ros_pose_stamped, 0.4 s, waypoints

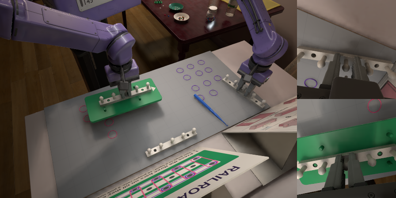R 381 -113 105, -1 0 -100, -31 -95 1, 12. L 619 287 32, 0 0 -100, 100 -4 0, 26. Base. Camera 760 -313 612, -48 38 -79, 64 77 -1
right_pose: {position: {x: 0.3806, y: -0.1131, z: 0.1053}, orientation: {x: 0.987, y: -0.159, z: -0.003, w: 0.003}}
right_gripper: {position: 0.0123}
left_pose: {position: {x: 0.6194, y: 0.2874, z: 0.0319}, orientation: {x: 0.721, y: 0.693, z: 0.001, w: 0.000}}
left_gripper: {position: 0.0259}
base: {forward: 0.0000, left: 0.0000, turn_left: 0.000}

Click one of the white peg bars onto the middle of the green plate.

right_pose: {position: {x: 0.4596, y: -0.0427, z: 0.1017}, orientation: {x: 0.985, y: -0.172, z: 0.000, w: 0.000}}
right_gripper: {position: 0.0000}
left_pose: {position: {x: 0.6201, y: 0.2877, z: 0.0299}, orientation: {x: 0.724, y: 0.690, z: -0.003, w: 0.000}}
left_gripper: {position: 0.0256}
base: {forward: 0.0000, left: 0.0000, turn_left: 0.001}
